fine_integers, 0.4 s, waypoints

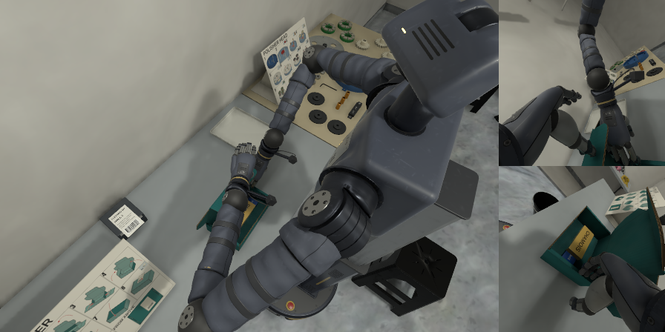R 350 -34 95, 12 -15 -98, 1 99 -15, 50, tips 15 13 124, 19 76 124, 4 81 126, -12 81 122, -27 83 109. L 359 25 282, 24 -52 -82, -32 75 -57, 96, tips 9 8 123, 21 -106 124, 4 -107 125, -13 -106 121, -28 -104 103. Base. Camera 125 469 1077, 24 -47 -85, -83 -55 6
34955,-3436,9466,-54,30124,-2321,5018,1465,1318,12411,1943,7617,12436,414,8053,12563,-1234,8127,12178,-2674,8275,10892,35937,2457,28247,-5885,28110,-8784,9600,856,812,12341,2084,-10574,12419,364,-10683,12540,-1292,-10620,12133,-2765,-10371,10257,0,0,0

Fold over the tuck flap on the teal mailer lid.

35042,-3890,7987,86,30256,-2938,6487,1464,1307,12411,2590,10555,12310,413,8034,12560,-1237,8111,12176,-2806,8280,10992,38186,2492,23065,-6049,28170,-8865,9600,2321,1693,12167,2079,-10597,12426,373,-10644,12598,-1288,-10638,12128,-2789,-10391,10233,-2,0,1
